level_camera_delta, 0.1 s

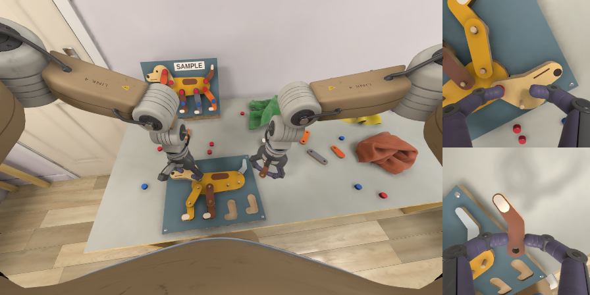R 160 502 253, 0 100 -1, 82 -1 -57, 18, tips 0 -17 129, 0 17 130. L -123 496 241, 1 100 0, -90 1 43, 33, tips 0 25 130, 0 -24 131. Base. Head 0 53. Camera 554, 0 80 59, 100 0 0

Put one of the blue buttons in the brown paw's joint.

R443500513500510500485t500510495i500482490 L481503562500502501499t500500500i500500500 B500500500 E501500
